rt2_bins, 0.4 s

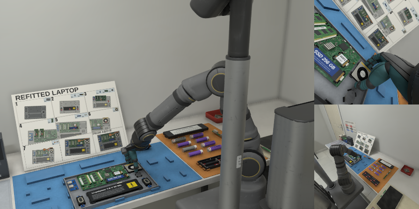R 395 245 17, 0 -1 -100, 100 0 0, 55, tips 13 5 105, 18 73 105, 3 72 105. Base. Camera -607 621 637, 85 -41 -34, -44 -90 -2

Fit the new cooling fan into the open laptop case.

0 128 128 151 128 128 128 74 128 128 128 128 128 128 128 127 128 128 128 128
